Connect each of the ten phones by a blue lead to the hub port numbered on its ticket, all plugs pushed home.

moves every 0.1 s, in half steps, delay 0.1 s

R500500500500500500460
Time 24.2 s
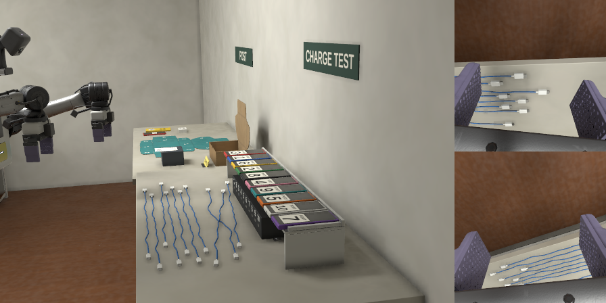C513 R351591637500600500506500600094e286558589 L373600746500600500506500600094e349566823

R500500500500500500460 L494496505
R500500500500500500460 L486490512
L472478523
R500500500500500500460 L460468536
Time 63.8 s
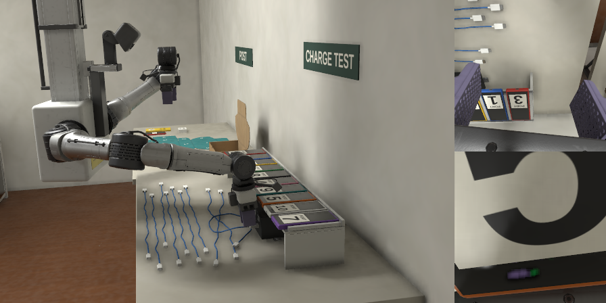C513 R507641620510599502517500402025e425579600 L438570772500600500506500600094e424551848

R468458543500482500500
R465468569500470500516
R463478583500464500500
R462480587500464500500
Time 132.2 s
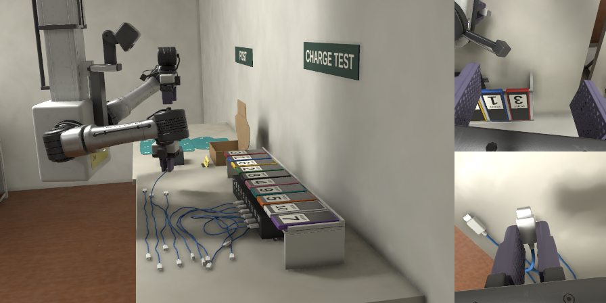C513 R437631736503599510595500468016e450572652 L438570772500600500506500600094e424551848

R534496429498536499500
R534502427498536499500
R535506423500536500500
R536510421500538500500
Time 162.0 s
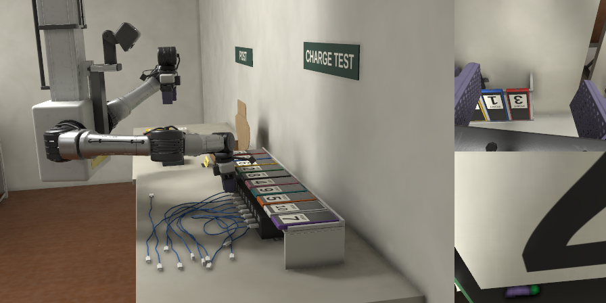C513 R494643708510599502517500401025e448583637 L438570772500600500506500600094e424551848

R456456508500482500500
R448466512499470502500
R444474514499464502500
R439478517500462500500
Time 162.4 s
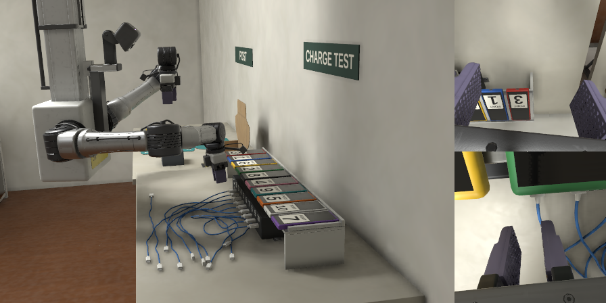C513 R484634710510599504533500406025e446579634 L438570772500600500506500600094e424551848

R434482520500462500500
R432488519500462500500
R434492518500462500500
R439496517500462500500
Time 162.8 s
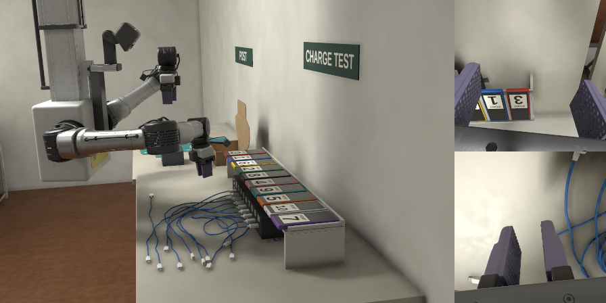C513 R469631714509599506558500419025e445577632 L438570772500600500506500600094e424551848

R441500516499462502500e501494504
R442504518499462502500
R440504518500462500500
R437506517500462500500
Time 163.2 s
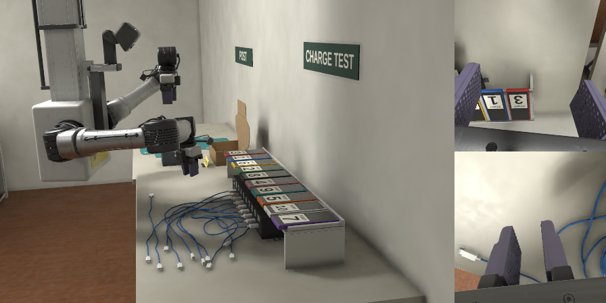C513 R456631718507599508579500439025e446577633 L438570772500600500506500600094e424551848

R434508518500462500500
R434508518500462500500
R436508519500462500500
R436508519499462502500
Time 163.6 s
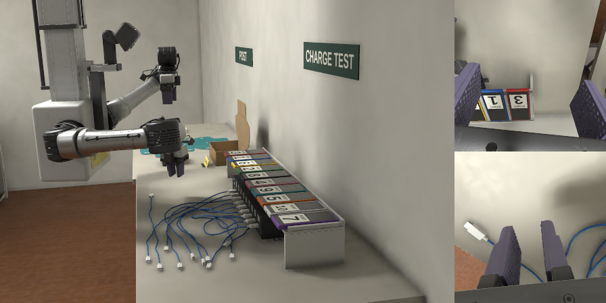C513 R442633722504599510593499464025e447578637 L438570772500600500506500600094e424551848

R436508519499462502500e509498526
R437508517502462501500
R439508515500464500500
R446506513500470500500
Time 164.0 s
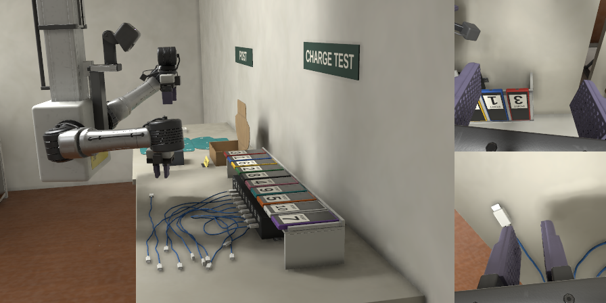C513 R428634725501599511600500492025e449578643 L438570772500600500506500600094e424551848

R459504513500476500500
R472502508499482502500
R484502504499490502500
R494502500
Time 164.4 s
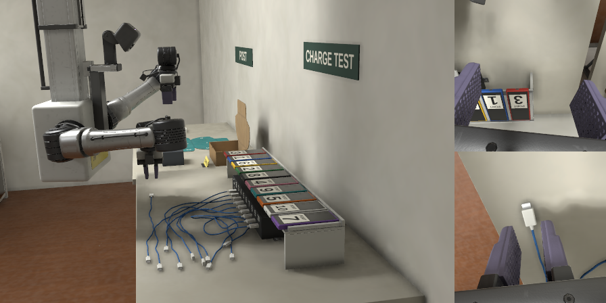C513 R420635728499599510600500509025e450579647 L438570772500600500506500600094e424551848

hold
R500500500
hold
R501508496
R500520492
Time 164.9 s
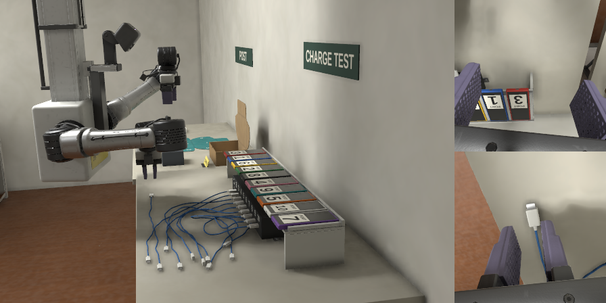C513 R420636727499599510600500509025e450580647 L438570772500600500506500600094e424551848

R501536484
R503552476
R504554478
R503546484
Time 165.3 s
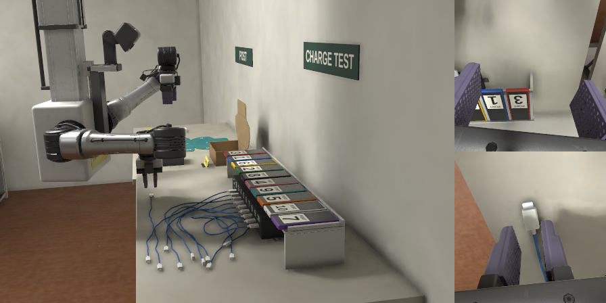C513 R420646723499599510600500509025e450587643 L438570772500600500506500600094e424551848

R500538492
R501532498e500516500
R500522500
hold
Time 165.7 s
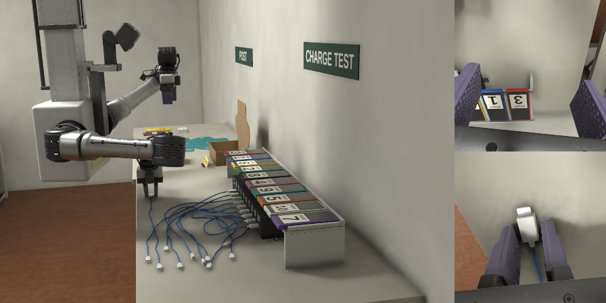C513 R421653722499599510600500509025e449591642 L438570772500600500506500600094e424551848

hold
R500500500500500500475
R500500500
hold
hold
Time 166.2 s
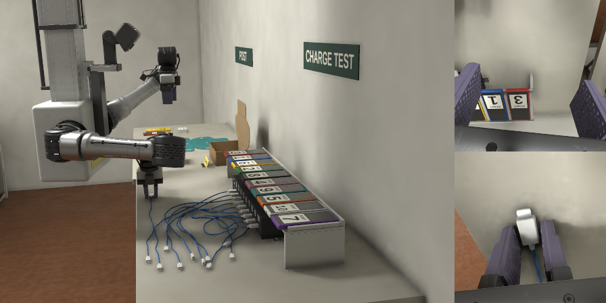C513 R420653722499599510600500509017e449591642 L438570772500600500506500600094e424551848

hold
hold
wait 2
R500486500
R500474500
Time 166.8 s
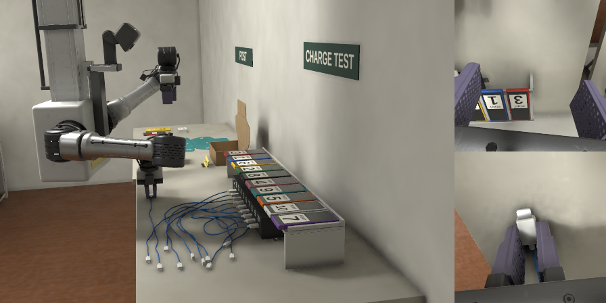C513 R420652722499599510600500509016e449590642 L438570772500600500506500600094e424551848

R507470498500508500500
R516470496500516500500
R527476493500524500500
R536482492500532500500
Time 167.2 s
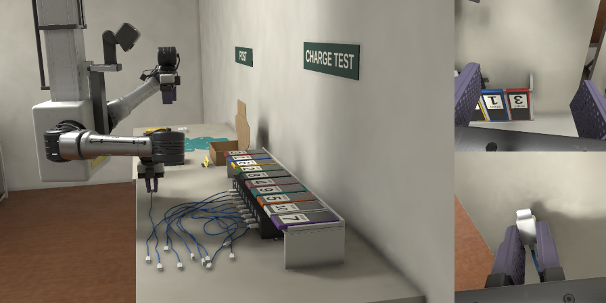C513 R424646721500599510600500498016e449586640 L438570772500600500506500600094e424551848

R542488492500536500500
R547492491500536500500
R545496490501536498500
R540498491501536498500e495492488
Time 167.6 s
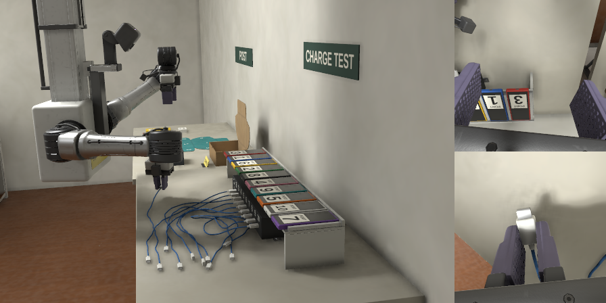C513 R433644719503599510596500471016e447585635 L438570772500600500506500600094e424551848

R540500491500536500500
R541500489500536500500
R541502489500536500500
R543502490500536500500
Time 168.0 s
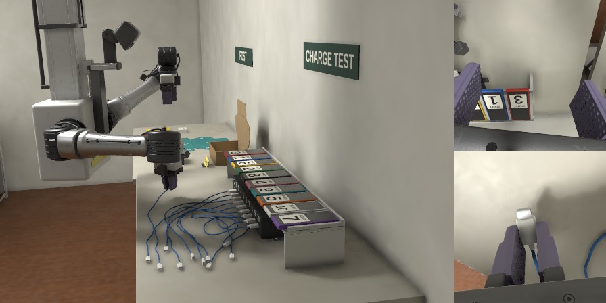C513 R442644717506599509584500446016e446585633 L438570772500600500506500600094e424551848

R544502492500536500500
R545502495500536500500
R545502497500536500500
R543502496500536500500
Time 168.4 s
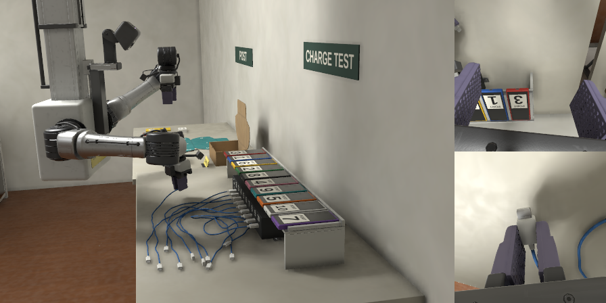C513 R452644716508599507567500425016e446586632 L438570772500600500506500600094e424551848

R542502498498536499500
R542502500498536499500
R544502500500536500500e505498510
R544502500501536498500e503494509
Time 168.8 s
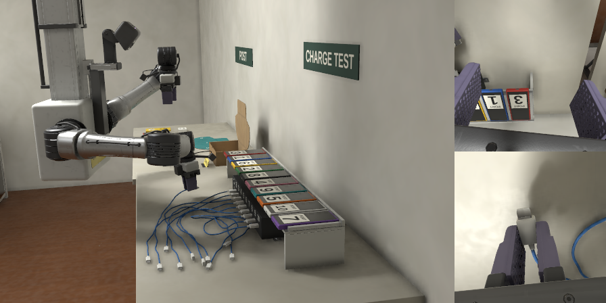C513 R461645716509600504544500410016e446586634 L438570772500600500506500600094e424551848

R544502500501536498500
R543502502500534500500
R545502503500526500500
R544504505500518500500
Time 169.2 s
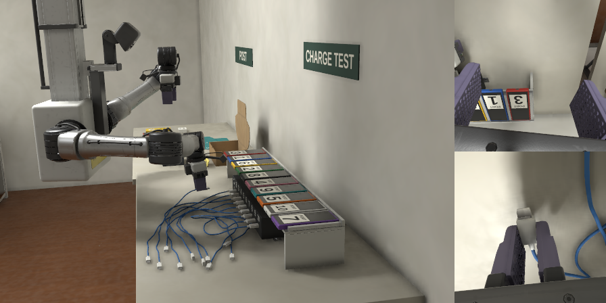C513 R471645716510599502521500402016e448587636 L438570772500600500506500600094e424551848

R538504505500510500500
R530504505
R516502503
hold
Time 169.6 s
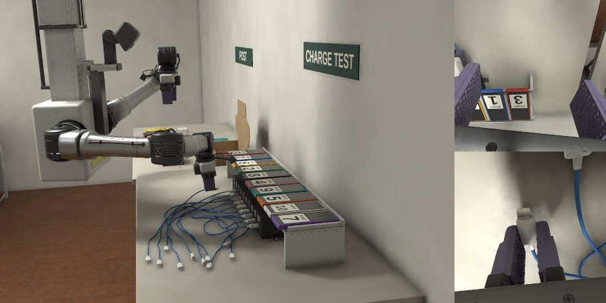C513 R477646717510599501516500401016e448588639 L438570772500600500506500600094e424551848

R500500500
hold
R502500501
R512500502
R524500503
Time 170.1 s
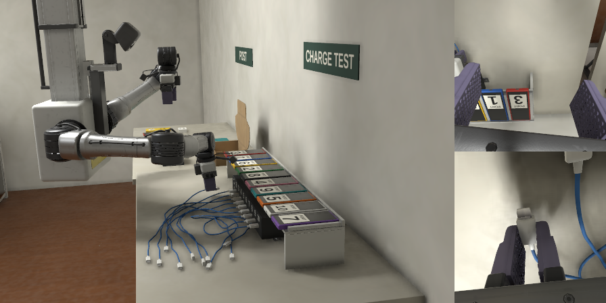C513 R478646717510599502516500401016e449588640 L438570772500600500506500600094e424551848

R538500507
R548500508
R546498507
R538498507
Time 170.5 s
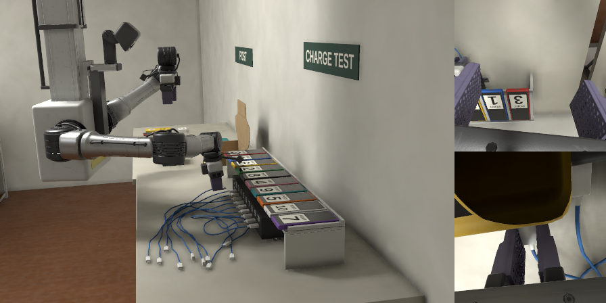C513 R486646718510600501516500401016e450588644 L438570772500600500506500600094e424551848

R528500504
R520500504
R516500503
R514500502
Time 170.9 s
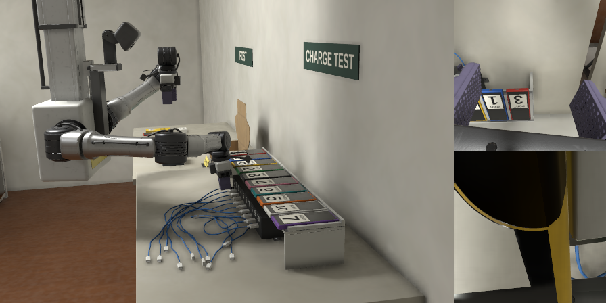C513 R492646719510600501516500401016e450589647 L437570772500600500506500600094e424551848

R520500504
R524500505
R528500504
R530502505
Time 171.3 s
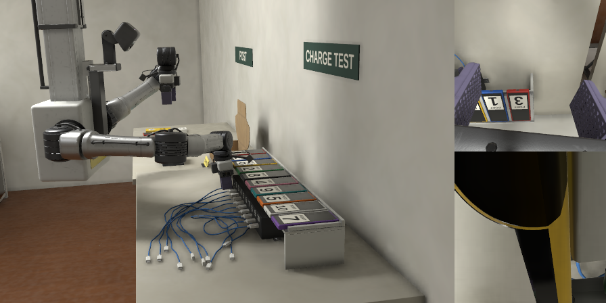C513 R493646719509600501516500401016e451589648 L437570772500600500506500600094e424551848

R525502506
R522502504
R510502503
R498502499
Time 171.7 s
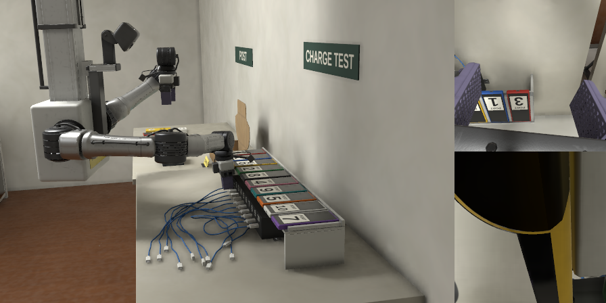C513 R494646719509600501516500401016e451589648 L437570772500600500506500600094e424551848

R496500501
R496500501
hold
hold
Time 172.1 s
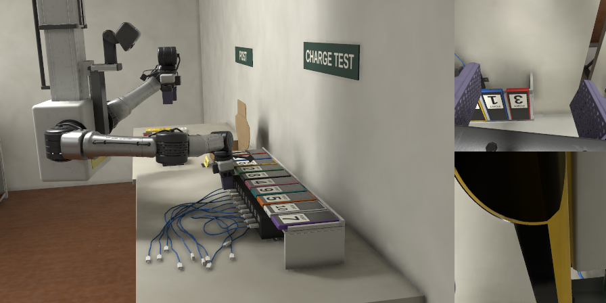C513 R494646719510599501516500401016e451589647 L438570772500600500506500600094e424551848

R498500499
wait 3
R500500500
hold
hold
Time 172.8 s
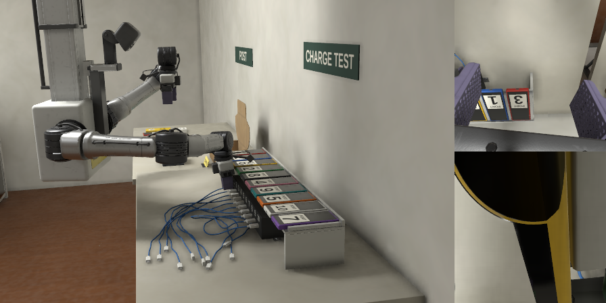C513 R494646719510599502516500401016e450589647 L438570772500600500506500600094e424551848

hold
R498500499500500500510
R498500499500500500508
hold
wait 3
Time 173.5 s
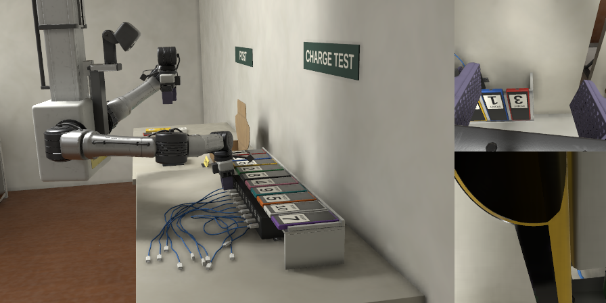C513 R493646719510599502517500401024e450589647 L438570772500600500506500600094e424551848

hold
R498492499
R490480499
R483464489
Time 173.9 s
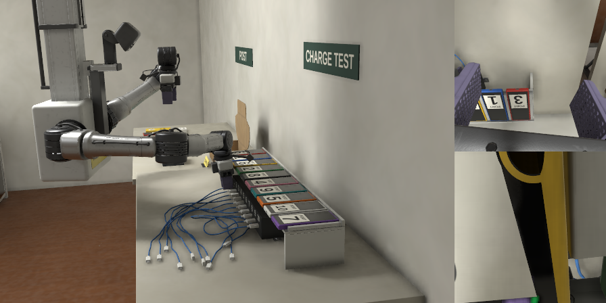C513 R492644719510599502516500401024e450588647 L438570772500600500506500600094e424551848

R474450474
R467450449
R461460422500500500497
R457470406
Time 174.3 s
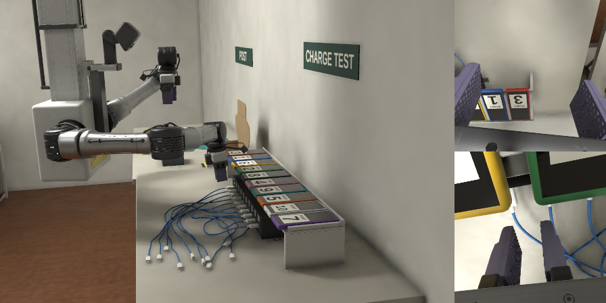C513 R486634709511599502516500401024e447582634 L438570772500600500506500600094e424551848

R456472401
R458472404
R459472406
R462474411
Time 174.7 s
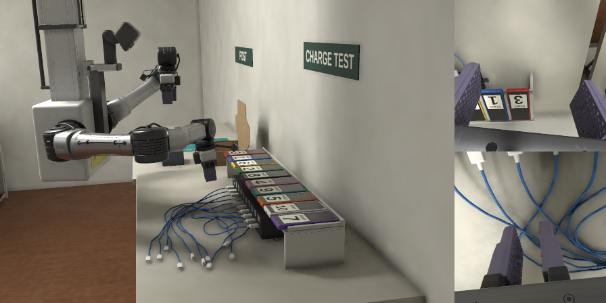C513 R476628688511599502516500401021e436579614 L438570772500600500506500600094e424551848

R466478419e445486432
R473482438
R482488457
R490494478
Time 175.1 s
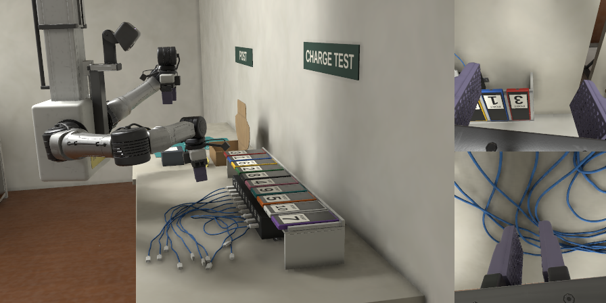C513 R470624674511599502517500401021e426577602 L438570772500600500506500600094e424551848

hold
hold
hold
hold
R498502501504502501500
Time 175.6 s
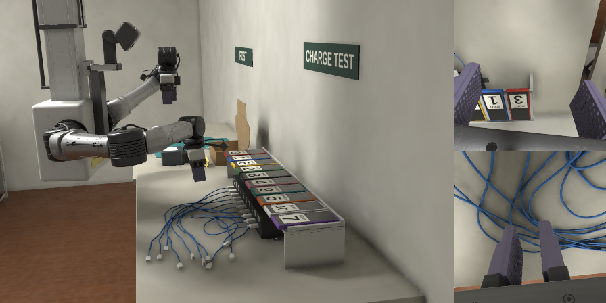C513 R470624673510599502517500401021e425577601 L438570772500600500506500600094e424551848

R496502507509502505500
R492502512513502506500e497502497
R490500518519504508500e493498494
R489498522524506511500e492504491
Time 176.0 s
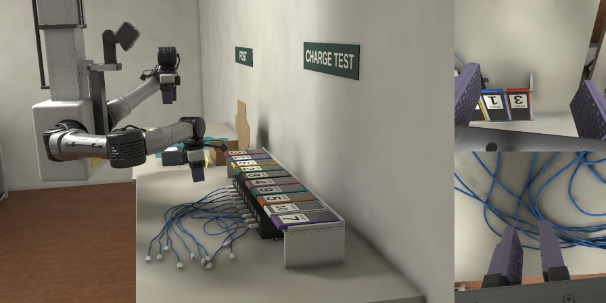C513 R468624676506599511514510402021e424578600 L438570772500600500506500600094e424551848

R486496525530510513500e489508488
R486492531535512515500e484508483
R488484534541514516500e482508482
R490476535545516518500e484512485
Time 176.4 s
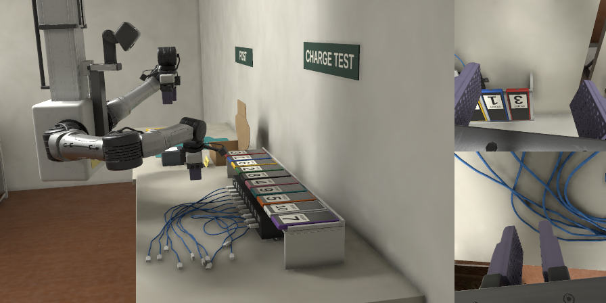C513 R466622682498593536503536407021e422579597 L438570772500600500506500600094e424551848

R493468538549520519500e480508482
R500458535553526520500e479508481
R509450532556532521500e475514478
R520440525560536524500e477516481
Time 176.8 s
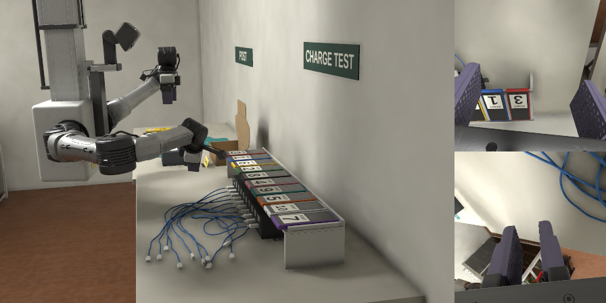C513 R466613690496572569479567429021e417581593 L438570772500600500506500600094e424551848

R529432515562540525500e471514477
R542426500562546525500e469512478 Le498498499
R555426483562550529500e469514478
R567428464562556531500e468516480
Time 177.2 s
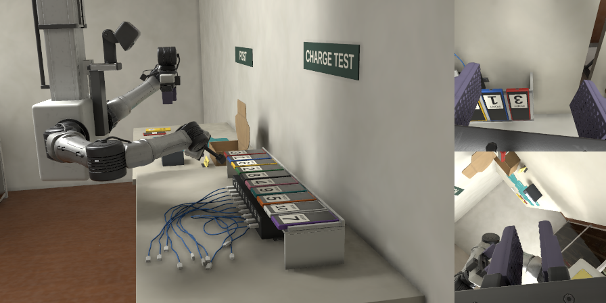C513 R474598690513534593448582477021e411584589 L438570772500600500506500600094e424551848

R577432444561560533500e465512477 Le501500498
R582442422561564535500e465514477
R585456402558568538500e465512479
R583476383554568541500e463512478
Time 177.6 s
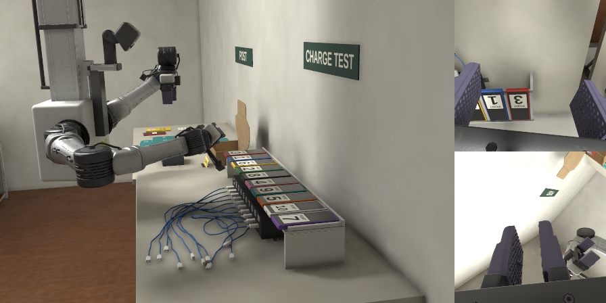C513 R492585674553502585433562541021e404587584 L438570772500600500506500600094e424551848

R577496367551570545500
R569516352550574548500
R556536341549574552500e463510485
R539558334546574555500e465514485
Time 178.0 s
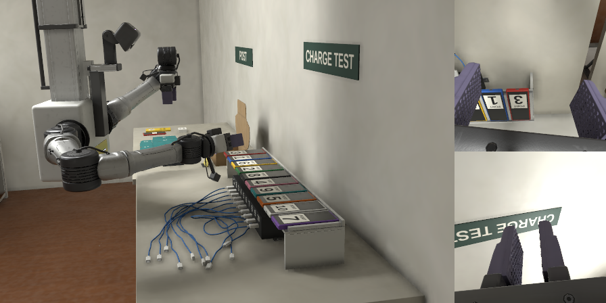C513 R507588643589503545455515588021e395588580 L438570772500600500506500600094e424551848

R519576332546574557500e468512488
R499586337545574559500e470510489
R479592348543570559500
R461592363539566558500
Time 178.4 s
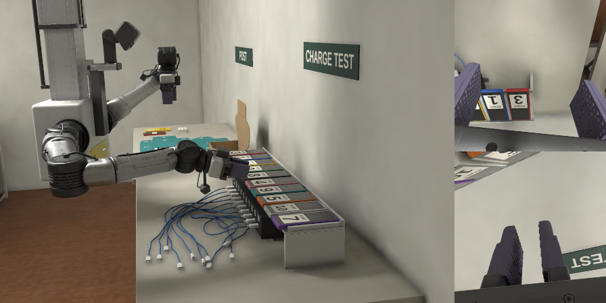C513 R507606608593537500510474596021e388590578 L438570772500600500506500600094e424551848

R447586378538562555500
R435582395537558553500e483506495
R426574413535556552500e487508496
R422566431533550550500e488504497
